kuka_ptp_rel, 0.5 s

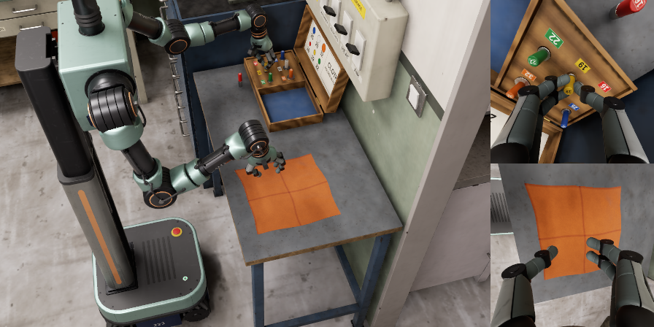R joints 6 2 114 15 -106 4, 479 -197 944, 23 21 -95, 97 0 23, 43, tips 0 -31 145, 12 29 146, -12 29 146. L joints 37 17 56 14 -85 -59, 626 395 876, 15 2 -99, -64 76 -8, 3, tips 0 9 145, 12 -11 147, -12 -11 147. Torso joints 799. Base. Camera 194 -1259 2267, 13 64 -76, 97 -23 -3

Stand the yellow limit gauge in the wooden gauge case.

R: PTP_REL {A1 0.03, A2 -0.06, A3 -0.03, A4 -0.07, A5 -0.01, A6 -0.03}
R: GRIP(43.5)
L: PTP_REL {A1 0.03, A2 -0.07, A3 -0.95, A4 -0.03, A5 0.89, A6 -0.19}
L: GRIP(0.0)
L: SET_index({index_x 0.0, index_y 0.3, index_z -1.2})
